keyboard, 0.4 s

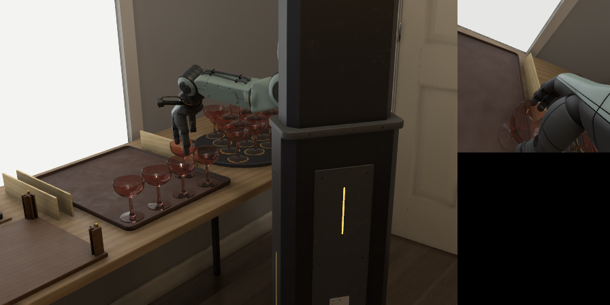R -161 619 1725, 0 100 0, -26 0 97, 76, tips 20 8 149, 31 104 150, 8 103 150, -13 48 76. Camera 1509, -1 35 94, 100 3 0

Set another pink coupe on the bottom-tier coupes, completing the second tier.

> r17 x15 thumb 0 1 0 index 0 -1 0 middle 0 -1 0 ring 0 0 -3
